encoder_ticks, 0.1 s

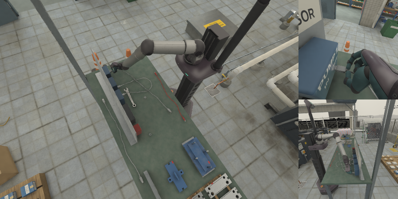R joints 19 82 -19 70 80 -15 4, 597 -402 40, 44 -8 -90, -12 -99 3, 0, tips 16 36 106, 21 53 108, 7 43 66, -10 41 58, -21 40 53. Torso joints 890. Base. Camera 763 499 1227, -25 -36 -90, -87 49 5
2269,2978,1834,2841,2961,1873,2096,0,16,36,106,21,53,108,7,43,66,-10,41,58,-21,40,53,890,0,0,2048

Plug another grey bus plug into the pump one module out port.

2270,2981,1849,2813,3033,1865,2015,0,18,45,102,21,43,102,7,43,64,-10,40,58,-21,41,52,890,0,0,2048
